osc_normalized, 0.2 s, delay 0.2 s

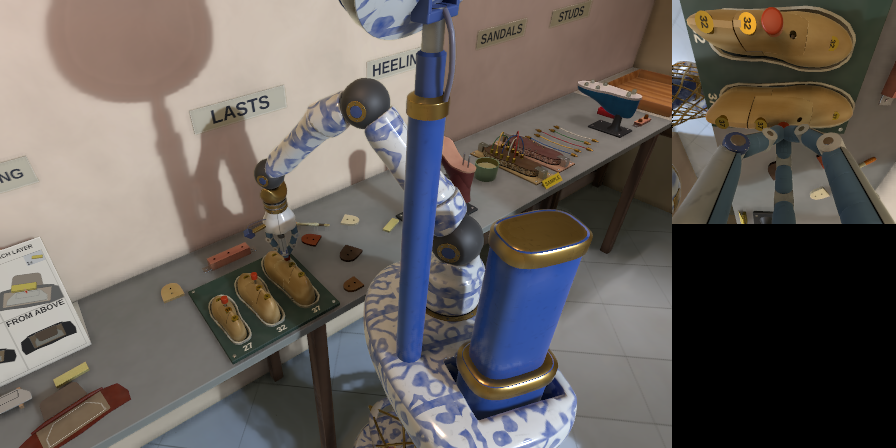R 372 329 124, 1 -4 -100, 99 -13 2, 0, tips 0 -7 146, 6 3 145, -7 3 145. Base. Camera -599 425 922, 78 -20 -59, -28 -96 -5

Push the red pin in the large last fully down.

[0.000, 0.001, -0.015, 0.005, 0.011, -0.013, 1.00, 0.000, 0.000, 0.000, 0.018, 0.005, 0.010, 0.005, -0.001, -0.008, 0.000, 0.000, 0.000]
